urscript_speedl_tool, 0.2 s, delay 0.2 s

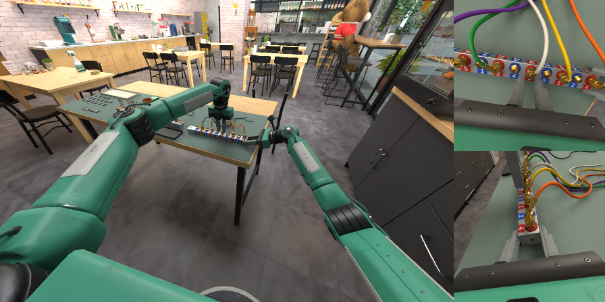R 99 452 623, -87 38 33, 35 0 94, 35. L -28 411 662, 0 100 0, 93 0 -36, 18. Camera 472, 0 64 77, 100 0 0

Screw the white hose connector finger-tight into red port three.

speedl(in_tool([0.000, 0.000, -0.001, 0.00, 0.00, 0.00]), a=5) # right
rq_move(198) # right
speedl(in_tool([-0.004, -0.193, -0.004, 0.01, 0.01, 0.02]), a=5) # left
rq_move(204) # left
